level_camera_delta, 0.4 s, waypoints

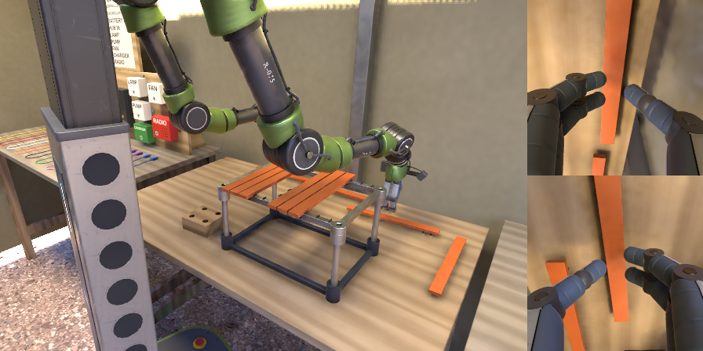R 388 493 953, 0 100 -1, -58 0 -81, 17, tips 0 -18 145, 12 17 147, -12 17 147. L 82 489 1332, 0 100 0, 63 0 78, 18, tips 0 18 145, 12 -17 146, -12 -17 146. Base. Camera 557, 0 38 92, 100 1 0

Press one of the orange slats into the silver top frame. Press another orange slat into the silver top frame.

R500503499500500500501t500500500i500500500m500500500 L500503499500500500499t500500500i500500500m500500500 B500500500
